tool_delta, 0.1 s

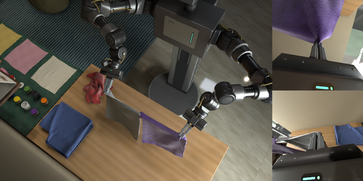R -189 1218 628, -31 49 -82, -91 9 40, 4. L 188 1219 382, -61 49 -62, 74 9 -67, 4. Base. Camera 2482, -2 89 46, 100 3 0

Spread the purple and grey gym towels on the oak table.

R500502500499500500496 L500502499500500500499 B500500500
